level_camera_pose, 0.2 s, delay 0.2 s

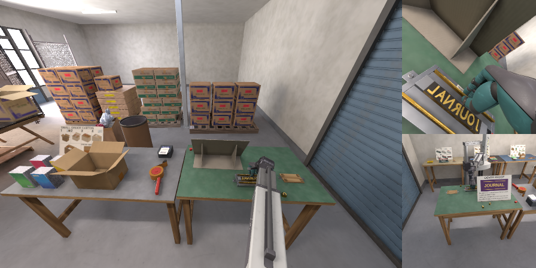R 363 748 694, 1 100 -2, -4 2 100, 2, tips 16 38 122, 21 55 121, 4 55 123, -12 53 119, -27 52 107. Base. Camera 786, 0 51 86, 100 0 0
R591687424501600498496502600002t500500500i500500500m500500500r500500500l500500500 B500500500

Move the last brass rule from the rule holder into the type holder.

R591687424501600498496502600013t500495500i500506501m500506500r500508500l500508501
